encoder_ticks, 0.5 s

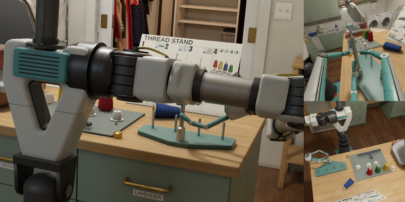R joints 84 97 -105 113 -10 62 -160, 411 -240 1026, 15 97 -20, 72 -24 -65, 36, tips 0 -23 199, 22 15 199, -22 10 199. Torso joints 296. Base. Camera -1018 -604 1414, 92 30 -25, 32 -94 6
3004,3156,850,3328,1933,2753,225,36,0,-23,199,22,15,199,-22,10,199,296,0,0,2048

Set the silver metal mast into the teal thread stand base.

3004,3156,850,3328,1933,2754,226,36,0,-23,199,21,12,199,-21,15,200,296,0,0,2048
